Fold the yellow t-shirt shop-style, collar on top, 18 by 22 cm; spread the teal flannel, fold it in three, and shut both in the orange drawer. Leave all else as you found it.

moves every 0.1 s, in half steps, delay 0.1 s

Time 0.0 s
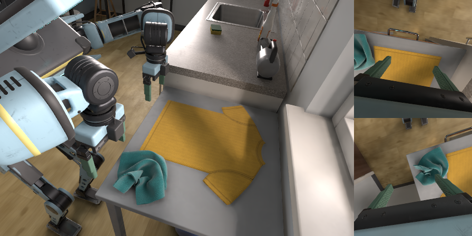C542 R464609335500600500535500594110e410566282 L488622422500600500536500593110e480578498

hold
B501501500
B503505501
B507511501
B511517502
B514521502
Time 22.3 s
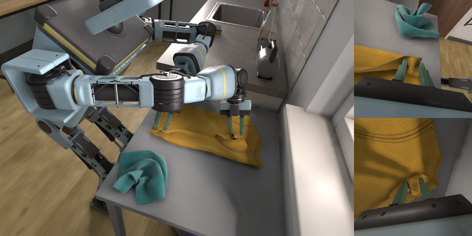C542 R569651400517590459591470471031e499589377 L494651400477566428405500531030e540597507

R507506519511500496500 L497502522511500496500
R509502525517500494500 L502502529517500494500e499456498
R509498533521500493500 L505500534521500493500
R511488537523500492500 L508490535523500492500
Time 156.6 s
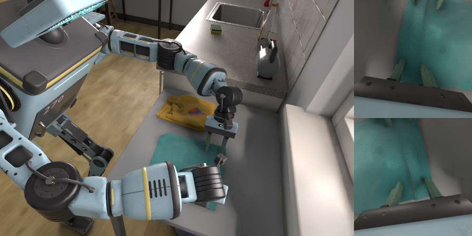C542 R532655339514590542595500469057e448605307 L544655377486590458405500531043e499600456

R509502497 L509506497500500500503
R508504497500500500504 L509506497
R508502497 L509506497
R508502497500500500503 L509506497
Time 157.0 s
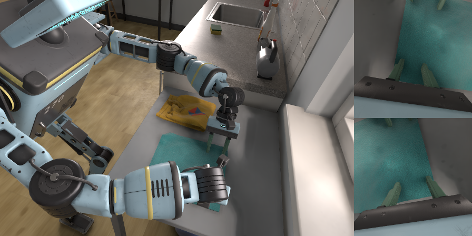C542 R533655339514590542595500469066e449605309 L546655377486590458405500532045e499600453

R508502497 L508506497
R506502498 L508504497
R504492499 L506494498
R502480499498500501496 L502482499
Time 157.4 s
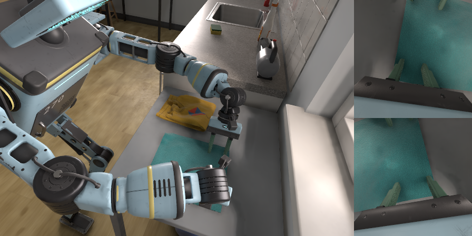C542 R534655338514590542595500469069e450604311 L547655376486590458405500532045e498601451

R498472501 L496472501
R492470503500500500497 L491470503
R484474503 L483472506
R478476505 L478474509500500500497
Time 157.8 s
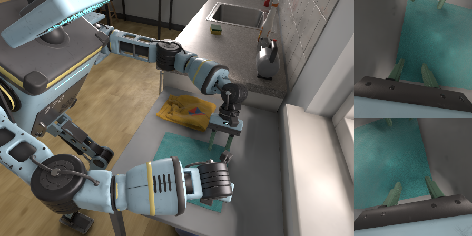C542 R534650339513590541595500469062e450602310 L547651376486590458405500531046e499598453

R475478506 L472478511
R475482506 L472484511
R485490505 L484492508
R494498502501500502497 Le501492508
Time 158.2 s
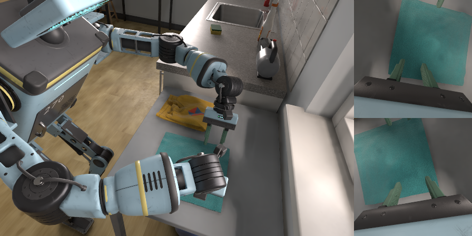C542 R529646340514590541595500469062e445600303 L542646378487590458405500531043e500595462

L500500500
hold
hold
hold
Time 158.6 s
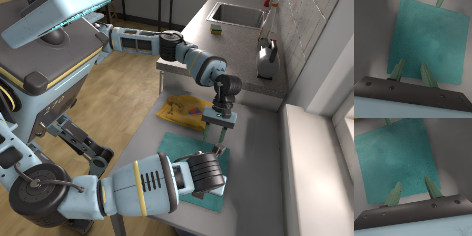C542 R528645340513590542595500469059e445600303 L541646379486590458405500531043e501594463

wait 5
R484502508500500500497 L483500506
R466502511 L466500511502500499497
R456500513498500501495 L455500517
R452500514496500501489e470490466 L451500518502500499495
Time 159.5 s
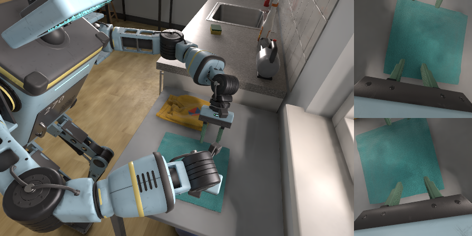C542 R525646341513590541595500469056e443601300 L537646380487590459405500531042e501593467

R451502516 L449502519504500501500
R449502517498500501494 L447504519504500501497
R447502518498500501500 L445504518
R447504518496500501494 L446504520504500499497e497482535
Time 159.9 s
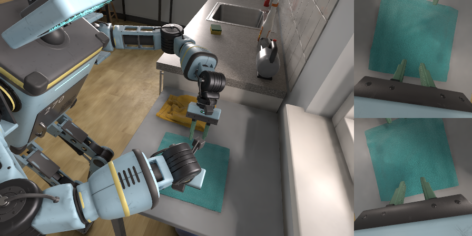C542 R514646344513591539595500469039e436600293 L527646384487591461405500531034e501591476

R449506517497500503500 L447504519
R448506515497500503495 L449504517504500499497
R450508514 L451508518
R454508515498500501500 L453506516503500501500
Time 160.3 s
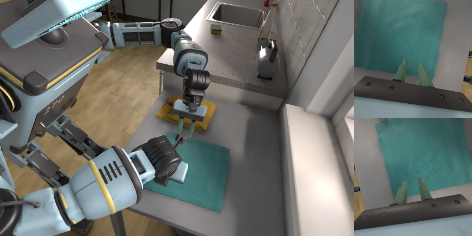C542 R503647348512592537595500469028e430599288 L515647388488592463405500531028e500588483

R458512514 L455514517503500501500
R460518513 L458520514
R466524511 L464524512
R472524509 L472524509
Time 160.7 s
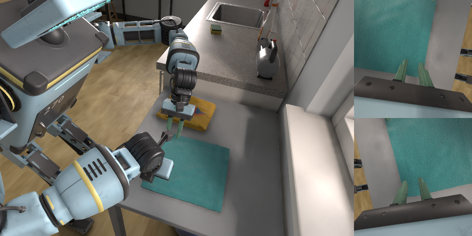C542 R493650351512593536595500468028e425601284 L505650391488593464405500531028e500588487

R483516506 L483516506
hold
hold
L500500500
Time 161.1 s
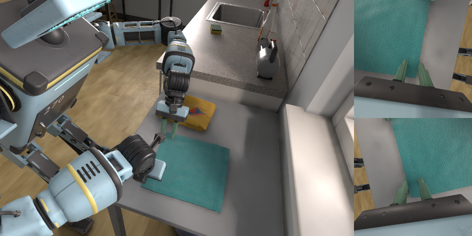C542 R489653352512593536595500468028e423602283 L501653393488593464405500531028e500589488

hold
R500504500 L500504500
R500508500 L500508500
R500510500 L502510499
R500510500 L502510499
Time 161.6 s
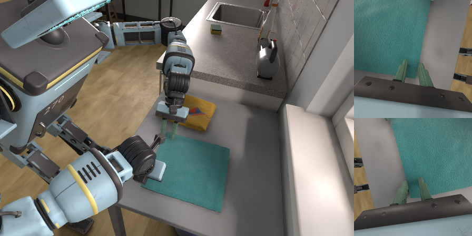C542 R489654352512593536595500469028e423603283 L501654393488593464405500531028e500590488

R500510500 L500510500e501500496
R500510500 L500510500e501498496
hold
L500506500
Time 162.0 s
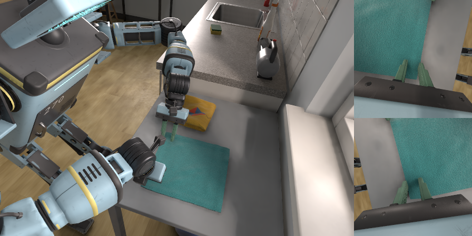C542 R489655352512593536595500469028e423603283 L502656393488593464405500531028e500590488

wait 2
R502506499500500500494 L502506499500500500494
R504504499500500500490 L504506499500500500490
R506504498 L506504498
R506504498499500503494 L504504499503500501495
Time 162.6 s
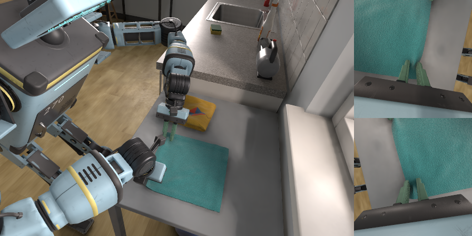C542 R490655352512593536595500469018e423604283 L502656392489592464405500531018e500590488

R506504498 L506504498
R504504499500500500497 L506504498500500500496
R505504496 L506506498
R505504496500500500497 L506504498500500500496
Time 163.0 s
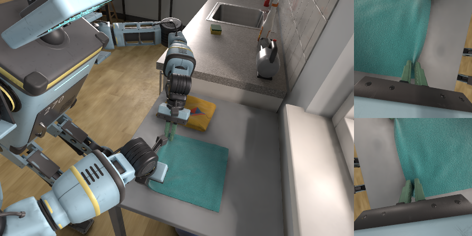C542 R491655352512593536595500469010e424604284 L503656392488593464405500531010e500590487

R506504498 L506504498
R506504498 L506504498
R505504496 L506504498
R505504496 L506504498
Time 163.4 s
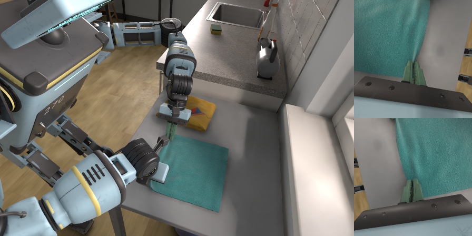C542 R492655351512593536595500469005e424604284 L504656392488593464405500531006e500590487

L504504501500500500490
hold
hold
L502504499502500499500
hold
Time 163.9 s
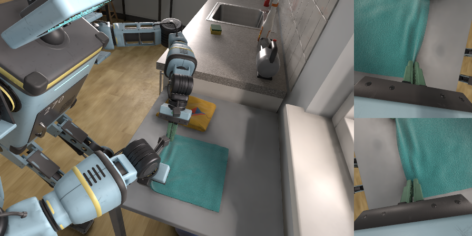C542 R492655351512593536595500469005e425604284 L504656392488592464405500531004e500590487

hold
R492502503 L495504504
R483502506 L485502507
R477498508e489492493 L477498508
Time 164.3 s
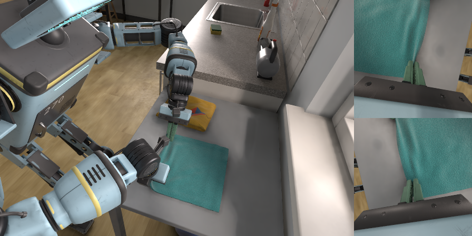C542 R492655351512593536595500469005e424604284 L504656392488593464405500531004e500590487

R477496508 L475496508
R477494508 L475494508
R475492508 L476492510
R472486509501500502500 L473488509501500502500
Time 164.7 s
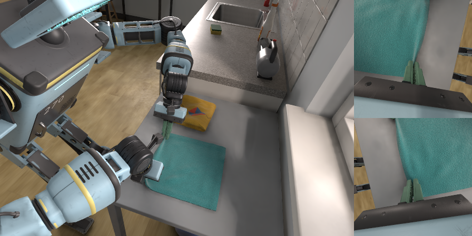C542 R487655353512593536595500469005e422603283 L499655393488593464405500531004e500589489

R470484510501500504500 L470486510501500504500
R475484508502500506500 L475484508502500506500
R483484506503500508500 L485482505503500508500
R494484502504500511500 L494482502503500509500
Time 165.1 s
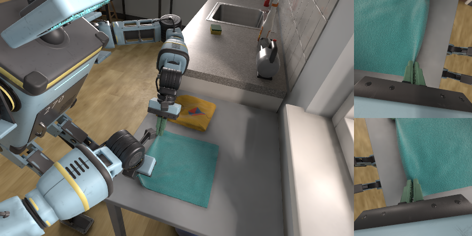C542 R481652355510593536595502469005e420601281 L493652395486593465405498531004e499588491

R504482499504500511500 L502482499504500511500
R508482497504500511500 L508482497504500513500
R509482497504500511500 L509482497504502513500
R513484496504500511500 L511484496504502511500
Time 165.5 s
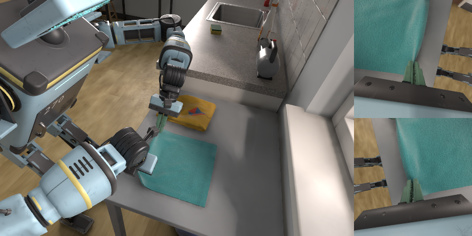C542 R481648355502592539594511469005e422600282 L493648395479592467405489531003e499587490

R513486496504500513500 L513486496504500511500
R515488495504500513500 L517488494504500511500
R519488494504500511500 L519488494504500513500
R521490493504500511500 L521490493504500511500
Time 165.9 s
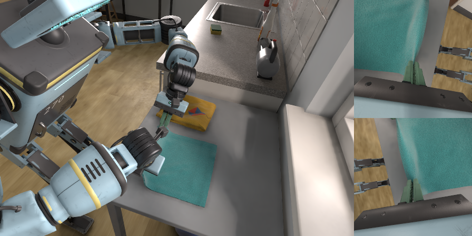C542 R484645354494591542593520469005e426600285 L496645394471591470407480531003e500588487

R521492493504500511500 L521492493504500511500e502498480
R521494493503500509500 L521496493504500511500
R519498494503500509495 L521498493504500511500
R519502494503500509500 L519502494503500509500
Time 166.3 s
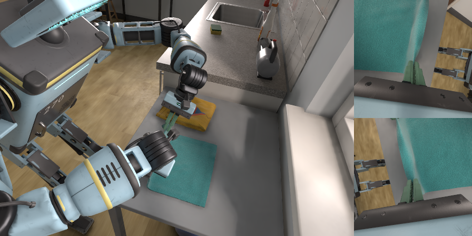C542 R488643352487589544591529470005e430599288 L501643393463589473409471530003e500588482

R519504494503500509500 L519502494503500509500
R519504494503500509500 L519504494503500509500
R519506494503500509500 L519506494503500509500
R519506494503500508500 L519506494503500508500
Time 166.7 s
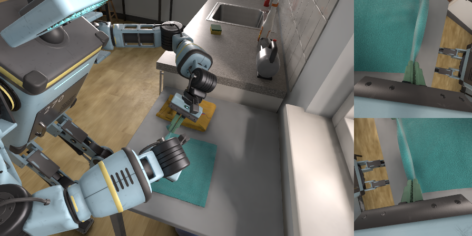C542 R492643351480586546589536471003e434600291 L505643391456586475412464530003e501590478

R515508493502500506500 L515508495504500505500
R509504495501500504500 L509506497503500503500
L502502499501500502500
hold
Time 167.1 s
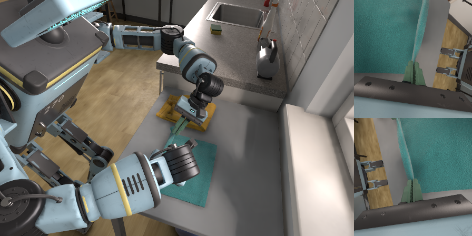C542 R495645350476585548587540472003e437601294 L508645390453585476413460529003e501592473

hold
R506504498499500504500 L508502497501500504500
R513506496500500506500 L515504495502500506500
R517510494503500508500 L521508493503500508500
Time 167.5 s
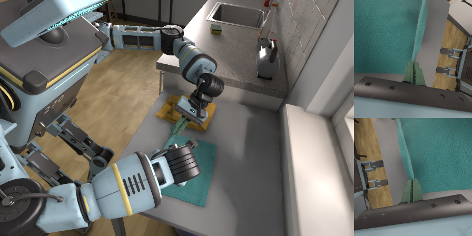C542 R496645350475584548587541472003e438601295 L508645390452584476414459529003e501593473

R517510494503500508500 L521510493503500508500
R517512494503500508500 L519512494504500507500
R517514494503500508500 L519514494504500507500
R515518493503500508500 L519516494503500508500
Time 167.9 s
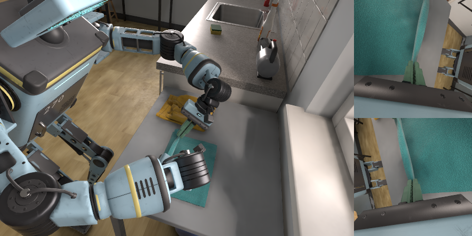C542 R500647349471582549584546472003e442602300 L513647389447582478416453528003e501595466

R513518496503500508500 L517518494503500508500
R511518496503500508500 L515520495502500506500
R509518497502500506500 L513520496502500506500
R508518497502500506500 L511520496502500506500
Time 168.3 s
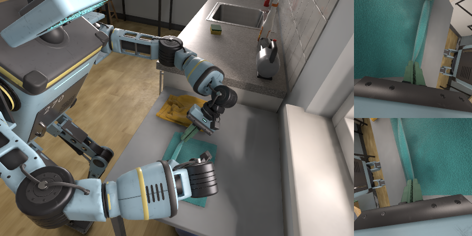C542 R503650348466579551581552473003e446604305 L517651388443579479419449527003e500599459

R508516497 L508516497502500506500
R504510499 L504510499
hold
hold
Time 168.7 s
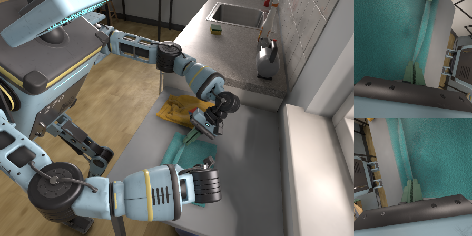C542 R504653347464578552580554474003e448606308 L518654387440577480421445527003e499601454

R500500500499500503500
hold
hold
R505500496500500500510 L504500499500500500510
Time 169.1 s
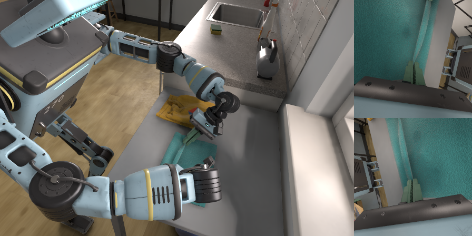C542 R504654347464578551580555474003e448606308 L518654387440578480421445527003e499601454

R509500495500500500519 L508500497500500500519
R511500496499500496500 L511500496499500496500
R511502496497500492500 L513502496499500492500
R515500495496500487500 L517500494498500486500
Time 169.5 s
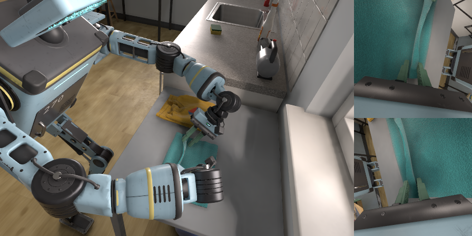C542 R505653347464578551580554474021e449605310 L519653387441578480420446527022e498601452

R519498494494500481503 L519498494494500481500
R519494494492500477500 L518494496492500477500
R515492495492500475500 L516492497492500475503
R511488496491500472500e475482462 L511488496491500473500
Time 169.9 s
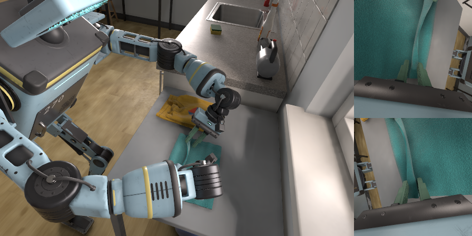C542 R509652345474584548586542472025e447604306 L523653386451584477414458529022e499598456

R509486497491500472500e472478461 L509484497491498472500e507468548
R506482498491500473500 L506482498491498472500
R506480498491500473500 L506480498489500474500
R506480498492500477500 L506482498491500478500
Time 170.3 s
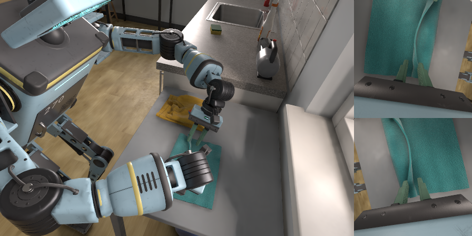C542 R511650345492591542593522469025e442600299 L525650385469591471407478530025e501592466

R506482498494500481500 L504482499494500481500
R502490499496500489500 L502488499496500489500
L502496499499500496500
hold
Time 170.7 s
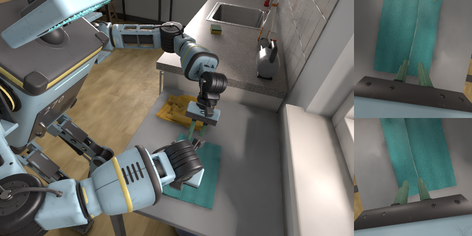C542 R512646345505593537595507469025e438598294 L526646385482592466405493531025e501589472

hold
R518500496499500498503 L515500495499500498500
R537502490499500496500 L532502489499500496503
R548504486499500496500 L543504484499500496500
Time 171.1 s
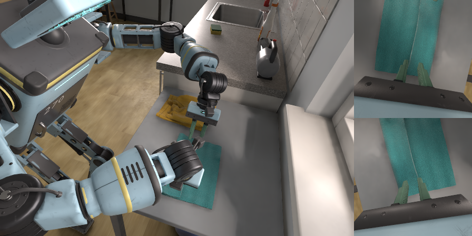C542 R513646344506593537595506469027e438598295 L527646384483592466405494531025e501589471

R551506483498500494500 L547506484498500494500
R551506483497500492500 L547508484497500492500
R549508484497500492500 L546508485497500492500
R547512484 L544514486
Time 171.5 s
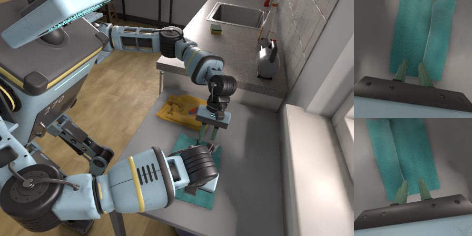C542 R524647341510593536595502469028e444598301 L537647381486593465405498531028e501591464

R544518486 L540520487
R536524488 L534526489
R528526491 L527524491
R517518494 L515516495
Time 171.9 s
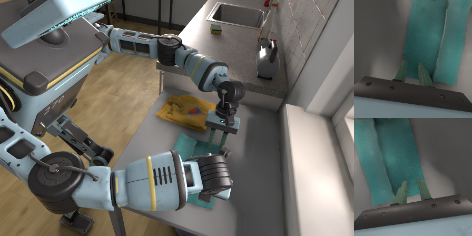C542 R533651338511593536595501469028e450600311 L545651378488593464405499531028e499595454

L505506496
hold
hold
R499504498 L501504502
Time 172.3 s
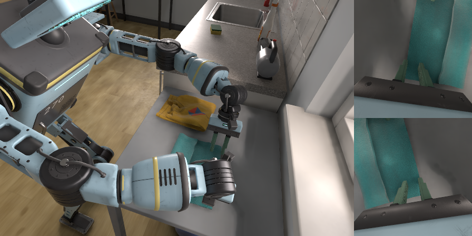C542 R535653338511593536595501469028e452601314 L547653377488593464405499531028e498597450

R500506500 L501508502
R500510500 L500510500
R500510500 L499510498
R500510500 L498510501
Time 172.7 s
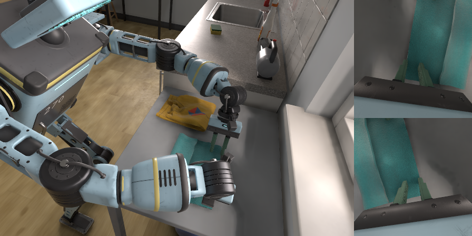C542 R535654337511593536595500469028e452601314 L547655378488593464405500531028e498598450

R500508500 L498508501
L500506500
L500506500
hold
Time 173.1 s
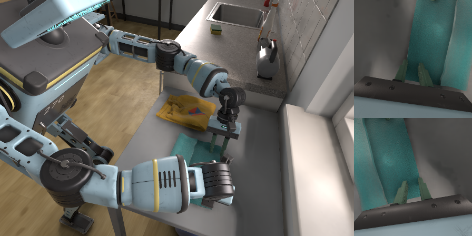C542 R535655337512593536595500469028e452602314 L547656378488593464405500531028e498598450

hold
R498504501500500500495 L498504501502500499494
R496504501500500500490 L496504501502500499490
R496504501 L494504502
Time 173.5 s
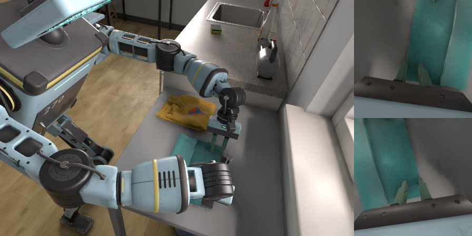C542 R535655337512593536595500469021e452602314 L547656378488593464405500531019e498598451

R496504501498500501495 L496504501500500500494
R496504501 L496504501
R494504502500500500496 L497504503500500500497
L494504502
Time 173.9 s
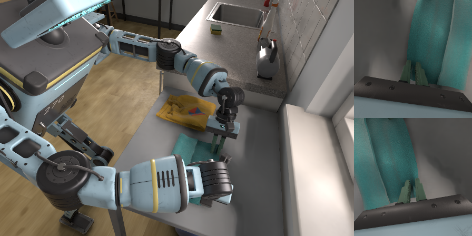C542 R534655338512593535595500469009e451602312 L546656378488593464405500531009e499598453

R496504499500500500497 L494504502500500500497
R494504500
R494504500 L497504503
L495504504
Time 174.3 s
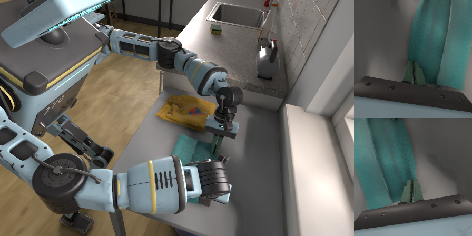C542 R533655338512593536595499469005e450602310 L545656378489593464405501531004e499598454

R496504499 L495504504
hold
hold
hold
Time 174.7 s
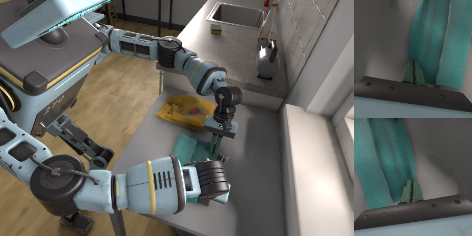C542 R533655338512593536595499469005e449602310 L544656378489593464405501531004e499597456

R497494499497500499500 L499494503499500498500
R496482499496500495500 L499482503498500494500
R494474500497500491500 L497474503497500491500
R492474503497500491500 L494472502498500488500
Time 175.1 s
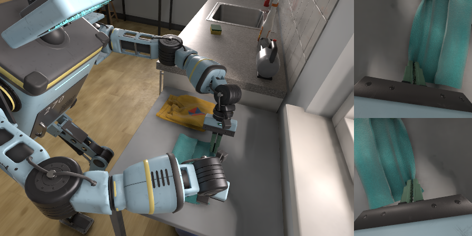C542 R532653339515593534595496469004e448601308 L544653379491592463405503531004e500596458

R492476503496500489500 L494474502498500488500
R490476501496500489500 L491476503496500489500e502472533
R486476502496500489500 L487476506496500489500
R485476505496500487500 L485476505496500489500
